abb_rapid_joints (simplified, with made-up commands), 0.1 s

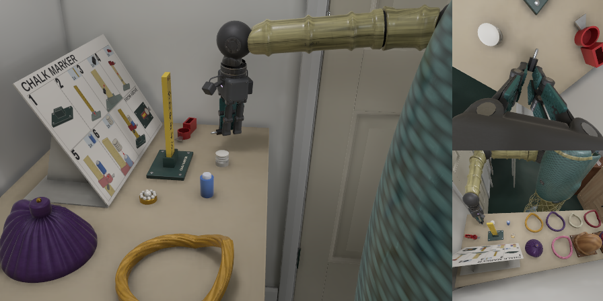R joints 90 24 83 86 86 81 -28, 840 3 63, 9 0 -100, 100 0 9, 13. Torso joints 566. Camera -90 351 518, 83 -30 -47, -34 -94 1
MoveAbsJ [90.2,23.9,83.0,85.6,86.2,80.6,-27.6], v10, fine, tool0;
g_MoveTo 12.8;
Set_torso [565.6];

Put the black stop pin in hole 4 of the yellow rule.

MoveAbsJ [91.2,22.7,82.8,93.1,82.1,82.2,-8.5], v400, fine, tool0;
g_MoveTo 1.5;
Set_torso [568.1];
